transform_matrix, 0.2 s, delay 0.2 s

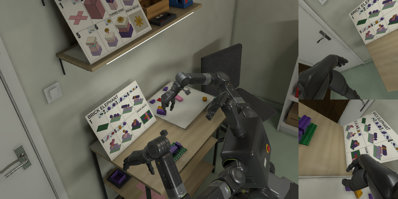R 594 -165 878, 3 -2 -100, 68 73 0, 12, tips 15 28 126, 16 68 127, 6 43 73, -10 40 65, -21 39 59. L 500 411 1015, 0 0 -100, -100 0 0, 96, tips 15 12 123, 21 -106 124, 4 -106 125, -13 -107 122, -28 -104 102. Base. Camera 77 1090 2001, 36 -71 -61, -91 -41 -7
right matrix: -0.732 0.681 0.025 0.594 0.681 0.732 -0.020 -0.165 -0.032 0.003 -0.999 0.878; gripper: 0.012; thumb: 0.015 0.028 0.126; index: 0.016 0.068 0.127; middle: 0.006 0.043 0.073; ring: -0.010 0.040 0.065; little: -0.021 0.039 0.059
left matrix: 0.000 -1.000 -0.002 0.500 -1.000 0.000 0.001 0.411 -0.001 0.002 -1.000 1.015; gripper: 0.096; thumb: 0.015 0.012 0.123; index: 0.021 -0.106 0.124; middle: 0.004 -0.106 0.125; ring: -0.013 -0.107 0.122; little: -0.028 -0.104 0.102
base: 0.000 0.000 0.000

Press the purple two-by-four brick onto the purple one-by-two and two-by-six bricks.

right matrix: -0.598 0.799 0.068 0.611 0.793 0.602 -0.093 -0.176 -0.116 -0.002 -0.993 0.875; gripper: 0.053; thumb: 0.015 0.001 0.124; index: 0.015 0.094 0.126; middle: 0.006 0.043 0.074; ring: -0.010 0.040 0.066; little: -0.021 0.039 0.060
left matrix: 0.000 -1.000 -0.001 0.500 -1.000 0.000 0.000 0.411 0.000 0.001 -1.000 1.015
